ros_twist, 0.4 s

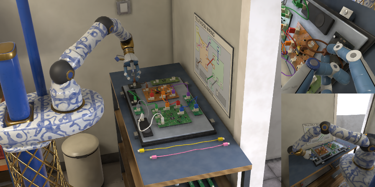R 431 271 70, -2 -72 -69, 2 69 -72, 18, tips 0 28 103, 12 -1 147, -11 0 148. Base. Camera 105 -1632 1053, 16 86 -49, 97 -22 -6

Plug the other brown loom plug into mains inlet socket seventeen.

twist: {linear: {x: 0.000, y: -0.003, z: -0.001}, angular: {x: 0.42, y: -0.02, z: 0.00}}
gripper: {position: 0.003}
thumb: {thumb_x: 0.000, thumb_y: 0.000, thumb_z: 0.000}
index: {index_x: 0.000, index_y: 0.000, index_z: 0.000}
middle: {middle_x: 0.000, middle_y: 0.000, middle_z: 0.000}
cmd_vel: {linear: {x: 0.000, y: 0.000}, angular: {z: 0.000}}
